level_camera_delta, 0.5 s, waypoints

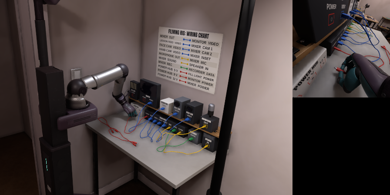R -63 838 1839, 26 92 29, 69 3 -72, 0, tips 18 37 105, 19 56 107, 7 45 63, -10 42 57, -20 38 54. Base. Camera 858, 2 34 94, 100 -5 0

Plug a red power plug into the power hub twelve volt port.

R508502508501500500501t504525481i506475480m500500500r500500499l501500501
